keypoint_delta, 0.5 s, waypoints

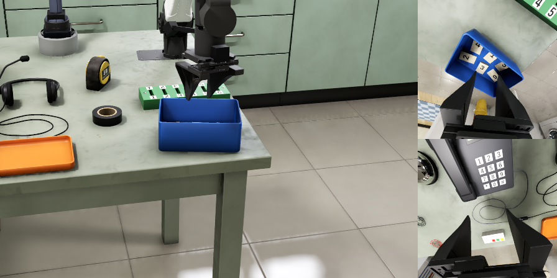R -592 519 1167, -4 100 5, 98 3 18, 75. L -1 544 1168, 2 99 -13, 88 4 48, 44. Camera 638, 2 48 87, 100 -4 0

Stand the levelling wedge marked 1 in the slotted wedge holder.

L501503489498500497501498493
